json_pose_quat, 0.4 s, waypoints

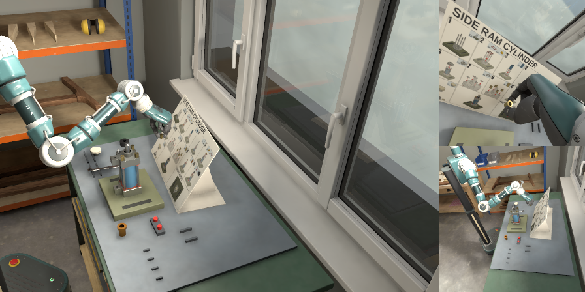R 382 -549 1018, 0 0 -100, 54 -84 0, 1, tips 15 35 124, 16 58 125, 6 45 63, -10 42 56, -22 42 51. Base. Camera -837 -1258 1920, 77 30 -56, 40 -92 6
{"arm": {"position": [0.382, -0.549, 1.018], "rotation": [0.002, -0.959, -0.284, -0.001], "gripper": 0.001, "thumb": [0.015, 0.035, 0.124], "index": [0.016, 0.058, 0.125], "middle": [0.006, 0.045, 0.063], "ring": [-0.010, 0.042, 0.056], "little": [-0.022, 0.042, 0.051]}, "base": [0.000, 0.000, 0.000]}

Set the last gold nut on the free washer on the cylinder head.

{"arm": {"position": [0.362, -0.535, 1.028], "rotation": [0.002, -0.871, -0.491, 0.002], "gripper": 0.000, "thumb": [0.017, 0.046, 0.121], "index": [0.018, 0.048, 0.122], "ring": [-0.011, 0.042, 0.056]}}
